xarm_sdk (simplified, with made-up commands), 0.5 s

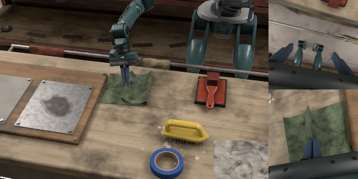R 709 -374 895, 44 20 -87, 11 -98 -17, 3. L 416 25 1057, 0 0 -100, 0 -100 0, 110. Camera 1872 -55 1902, -73 -18 -66, -22 98 -2
right.set_servo_cartesian([708.6, -373.6, 894.7, -169.0, -27.1, 1.3])
right.set_gripper_position(21)
left.set_servo_cartesian([416.1, 24.8, 1057.5, 180.0, 0.0, 0.1])
left.set_gripper_position(850)

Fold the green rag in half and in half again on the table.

right.set_servo_cartesian([709.4, -383.5, 887.1, -167.1, -28.2, 0.0])
right.set_gripper_position(32)
left.set_servo_cartesian([416.2, 24.7, 1057.4, 180.0, -0.1, 0.1])
